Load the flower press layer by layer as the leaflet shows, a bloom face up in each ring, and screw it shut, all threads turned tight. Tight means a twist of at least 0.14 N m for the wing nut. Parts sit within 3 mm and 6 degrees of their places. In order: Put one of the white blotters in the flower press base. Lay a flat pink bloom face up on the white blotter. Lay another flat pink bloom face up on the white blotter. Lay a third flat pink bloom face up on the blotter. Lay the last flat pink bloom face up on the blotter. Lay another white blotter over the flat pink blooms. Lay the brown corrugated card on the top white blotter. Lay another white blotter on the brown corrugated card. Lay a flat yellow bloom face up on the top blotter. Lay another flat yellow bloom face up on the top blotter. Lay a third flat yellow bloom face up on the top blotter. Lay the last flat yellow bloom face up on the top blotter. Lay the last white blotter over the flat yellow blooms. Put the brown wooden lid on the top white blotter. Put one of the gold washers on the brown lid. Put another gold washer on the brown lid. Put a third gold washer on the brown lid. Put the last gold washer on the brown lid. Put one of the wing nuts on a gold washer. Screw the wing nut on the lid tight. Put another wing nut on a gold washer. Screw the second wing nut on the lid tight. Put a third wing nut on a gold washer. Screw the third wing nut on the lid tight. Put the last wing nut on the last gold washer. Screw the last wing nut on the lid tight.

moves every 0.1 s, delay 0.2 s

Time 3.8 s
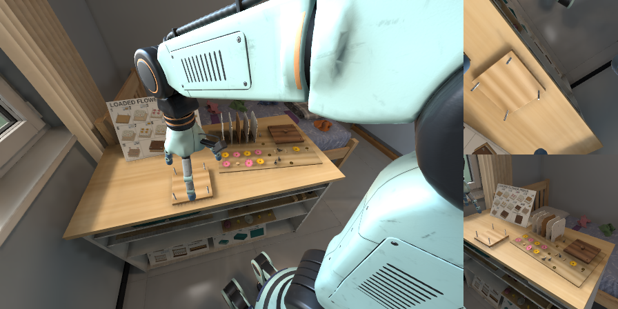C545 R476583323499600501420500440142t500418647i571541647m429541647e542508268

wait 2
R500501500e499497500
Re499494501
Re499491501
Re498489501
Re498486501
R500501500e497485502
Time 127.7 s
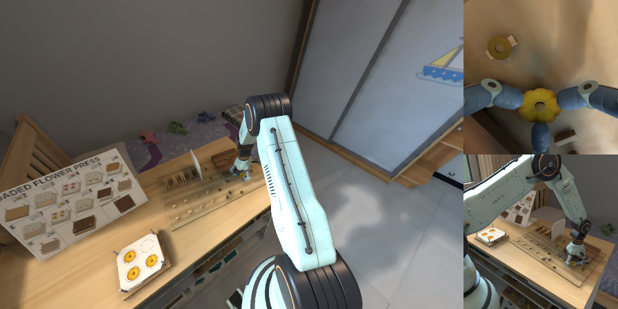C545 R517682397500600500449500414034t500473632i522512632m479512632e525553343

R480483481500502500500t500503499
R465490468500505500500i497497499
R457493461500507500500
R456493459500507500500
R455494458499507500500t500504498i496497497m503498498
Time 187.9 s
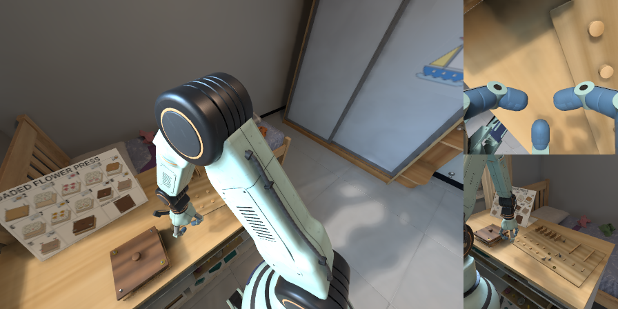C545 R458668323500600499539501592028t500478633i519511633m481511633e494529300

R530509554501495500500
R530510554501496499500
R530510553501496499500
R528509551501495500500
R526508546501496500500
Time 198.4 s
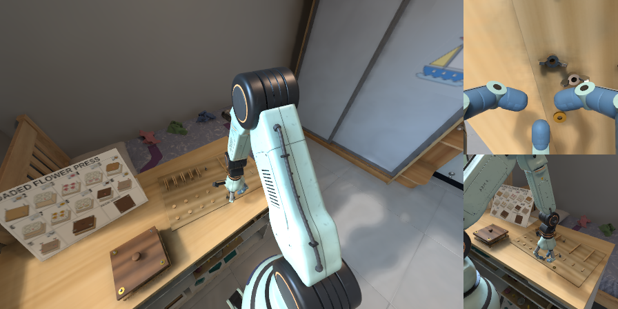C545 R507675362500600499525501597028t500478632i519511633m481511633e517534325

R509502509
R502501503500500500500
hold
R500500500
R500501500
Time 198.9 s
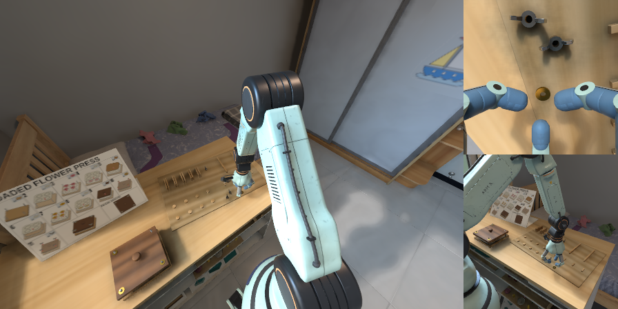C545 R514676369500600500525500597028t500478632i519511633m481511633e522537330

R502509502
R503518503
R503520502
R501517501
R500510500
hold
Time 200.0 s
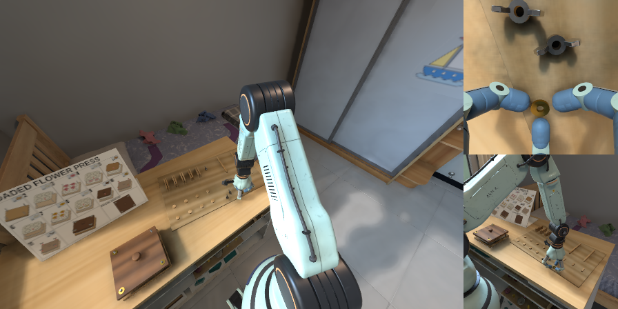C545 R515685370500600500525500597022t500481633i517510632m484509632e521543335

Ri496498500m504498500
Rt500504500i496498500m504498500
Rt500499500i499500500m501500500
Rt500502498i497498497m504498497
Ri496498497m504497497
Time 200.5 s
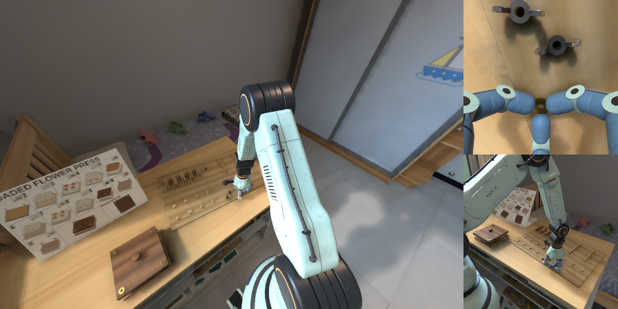C545 R515684370500600500525500597012t500485633i512507633m488507633e521543335

hold
hold
R498489499
R494478496
R479476488
R462480479t500503498i495497497m505498497
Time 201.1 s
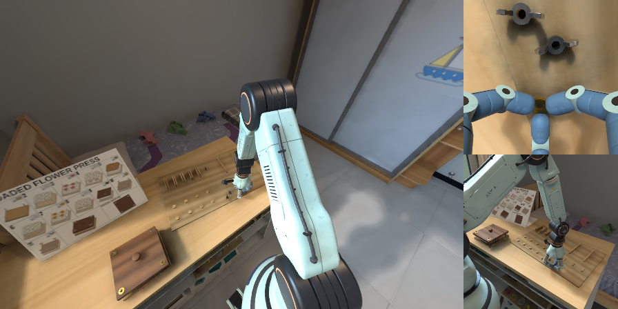C545 R514681369500600500525500597012t500485632i512507632m489506632e521542333

R452487474t500504498m506497496
R448491471i494496496
R447493470t500505497i493495495m507496495
R448494470500499500500i492495495m508496495
R447495470i492495494m508496494
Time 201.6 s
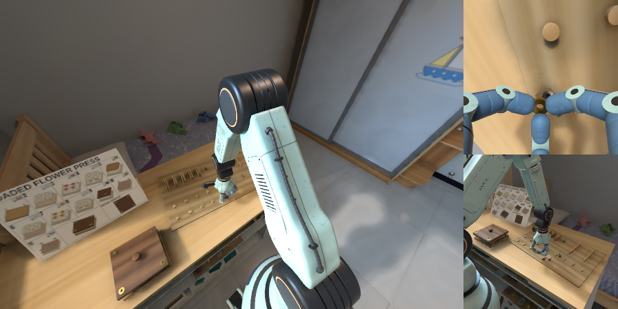C545 R491673356500600500525500597012t500485632i512507632m489506632e512534322

R445494469
R446494470
R447494470
R447494470
R447494471
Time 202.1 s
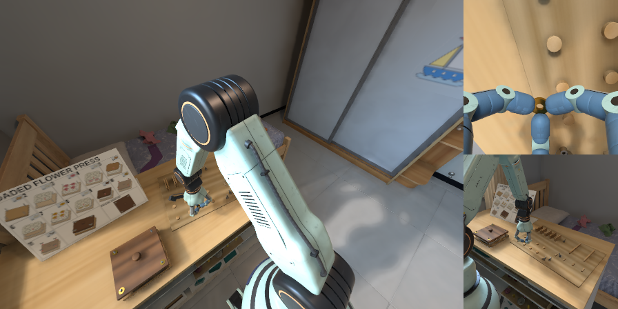C545 R461670339501600501524499597012t500485632i512507632m489506632e497533311

R446494471
R446494470
R450495472
R455496475500499501500
R464496480
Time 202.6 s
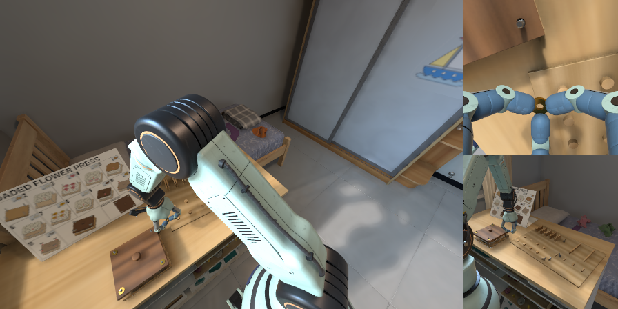C545 R432666323501600500524499597012t500485632i512507632m489506632e484537300

R477497487
R488498494
R497500498
hold
hold
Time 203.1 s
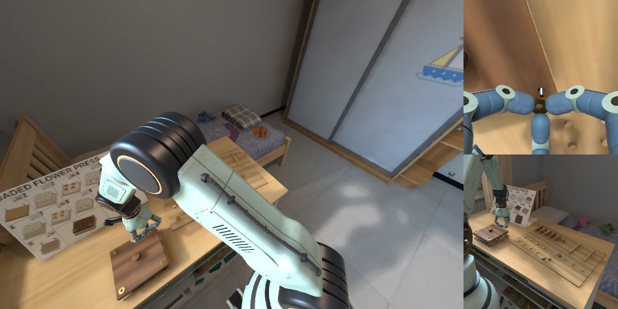C545 R418664315500600501524499597012t500485632i512507632m489506632e477542295

hold
R500500500
R501504501
R502511502
R502513502
R500511501
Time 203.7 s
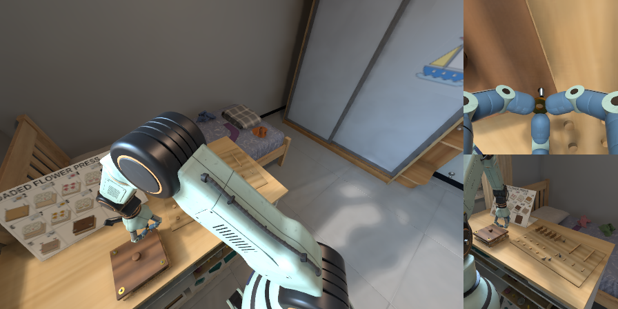C545 R418665315500600500524500597012t500485632i512507632m489506632e477542295

R500507500
R500503500
hold
R500500500
hold
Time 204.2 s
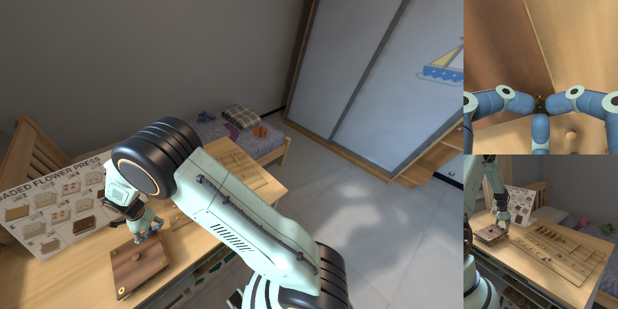C545 R419670315500600500524500597012t500485632i512507632m489506632e475545296

R500503500
R500507500
R500507500t500503498i496497497m504498497
Rt500500499i499500500m501500500
R500501500t500498500i502501500m498501500
Rt500495500i504502500m496502500
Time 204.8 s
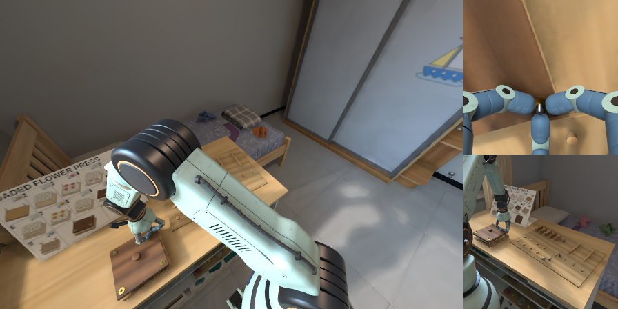C545 R419672315500600500524500597012t500485632i512507632m489506632e474546296

Rt500494500i507504500m493504500
Rt500495500
Rt500497501
hold
hold
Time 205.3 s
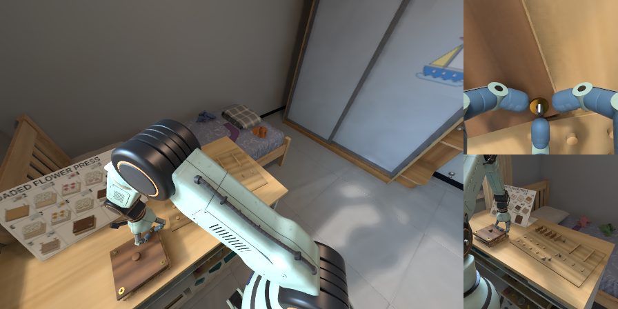C545 R419672315500600500524500597026t500479632i518510632m483510632e474546297

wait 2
R501488501t500495500i504502500m495503500
R502477505500499500500t500494500
R509477520500492500500t500496500
R517485536499483500500t500499500
R521495546499473500500t500501500
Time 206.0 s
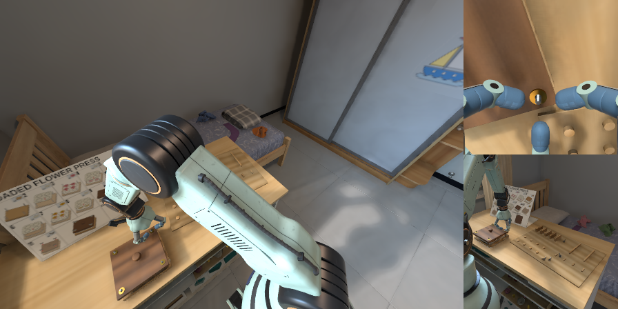C545 R419667316499600501523500597035t500474633i522512632m478512632e477543296

R524502550500465500500
R524506550500463500500
R524506550500462500500
R524506551501462500500
R525506553501461500500
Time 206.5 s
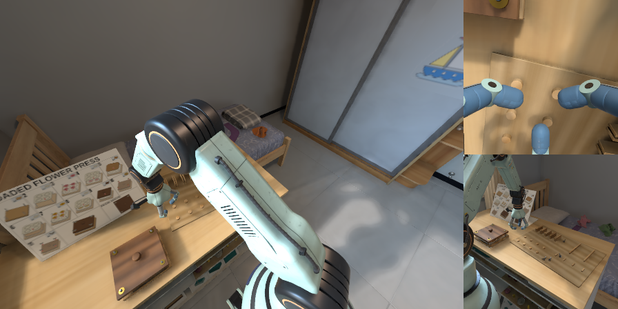C545 R431665341499600499470500595037t500474633i523513632m477513632e484543308

R525506552500461500500
R524506552500461500500
R524506552501461500500
R525507553501461500500
R525507554501460500500
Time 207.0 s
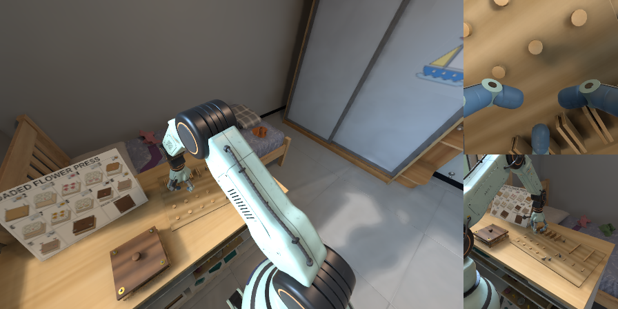C545 R444668370500600499413500550037t500474633i523513632m477513632e490550323

R525506554501459500500
R524506551500461501500
R523507547500464501500
R516512533501472500500
R508515517501481500500
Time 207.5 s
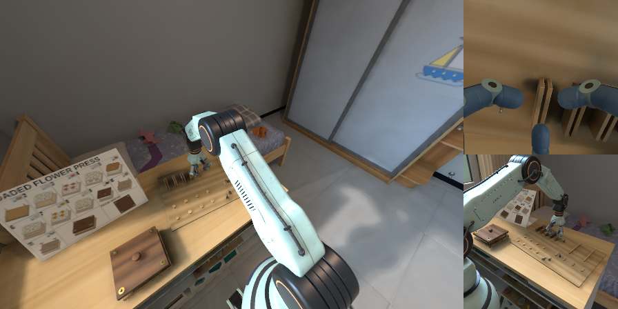C545 R458671399500600499403500477037t500474633i523513632m477513632e497564337

R502510506501490500500
R500503502
R500500500
hold
R500501500
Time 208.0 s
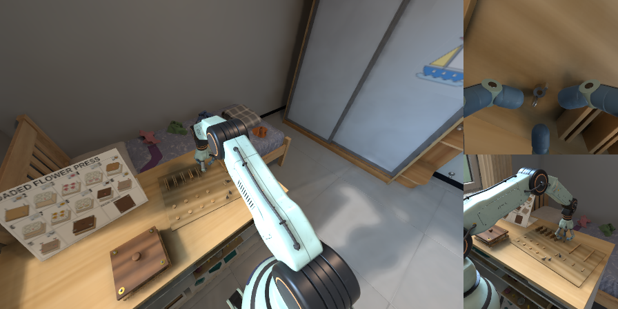C545 R463676409500600500415500448037t500474633i523513632m477513632e499573343

R500510500
R500519501
R499520501
R500516501
R500509500
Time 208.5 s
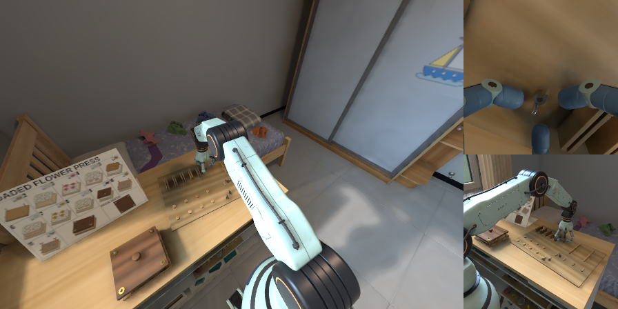C545 R463681409500600500414500448037t500474633i523513632m477513632e499576343

Rm500500501
hold
Rt500504501i496498501m503498501
hold
Rm504498501
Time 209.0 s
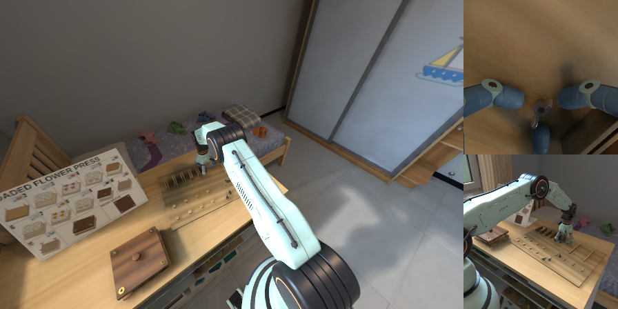C545 R462684410500600500414500448036t500474632i523513632m477513632e499578344

Rt500503500i496498500m504498500
Ri496498500m504498500
Rt500503500i496498500m504498500
Rt500503501i496498501m503498501
Rt500503501m503498501
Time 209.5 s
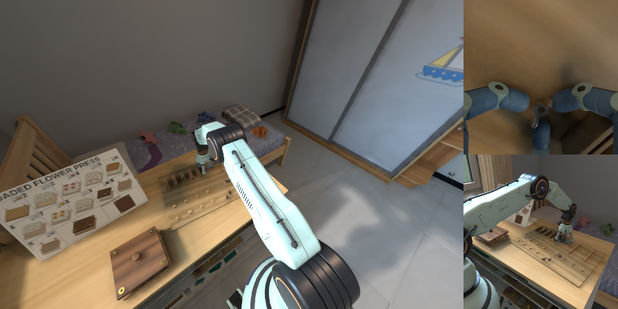C545 R462684410500600500414500448023t500480632i516509632m483510632e499578344

Rt500503501i496498501m503498501
Rt500504500i496498500m504498500
Rt500504500i496498500m504498500
Rt500499500i501500500m504498500
Rt500499500i500499500m499500500
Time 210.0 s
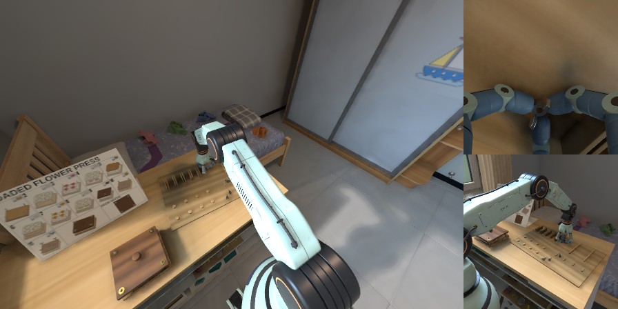C545 R462684410500600500414500448013t500484632i512507632m488507632e499578344

Rt500503498i496497497m503498497
Rt500507497i491495495m507496495
Rt500509495i489493492m509494493
Rt500507496i490494493m508495494
hold
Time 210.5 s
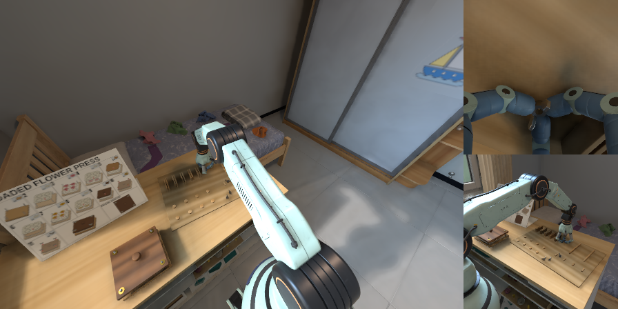C545 R462684410500600500414500448009t500486631i510507631m490506631e499578344

Ri491493494
hold
hold
R499490499
R498478496
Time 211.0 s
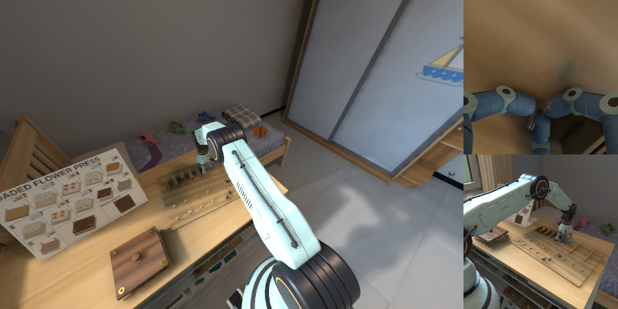C545 R462684410500600500414500448009t500486631i509507631m490506631e499578344

R493469485500498500500
R487467471500495500500
R480475458500486500500
R476488449500476500500
R474494446499471499500t500507496i492492493m508496495
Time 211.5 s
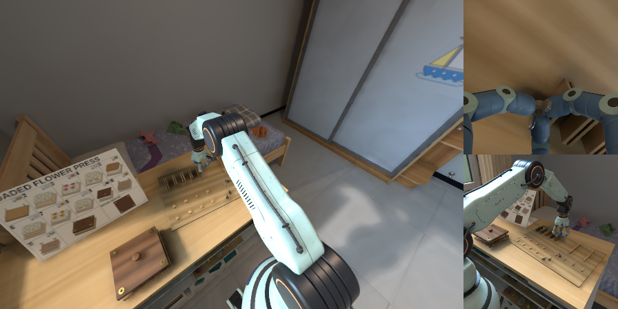C545 R457671398500600501420500439009t500486631i509506631m490505631e497562336

R475495446499471499500
R475496446499472500500
R474496445499471500500
R474496445499471500500
R475496446499472500500
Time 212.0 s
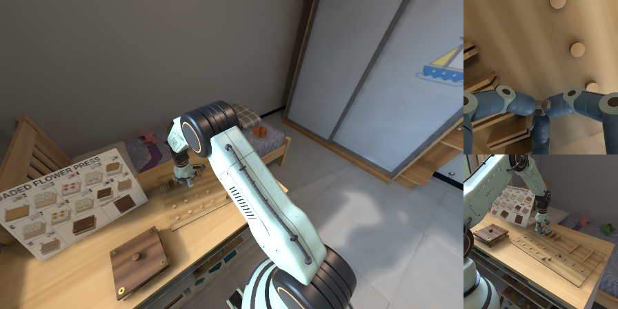C545 R444668370500600500459501409009t500486631i510506631m490505631e491551324

R474496446499472500500
R475496446499472500500
R474496446499471501500
R475496446499471501500
R476496449499473500500
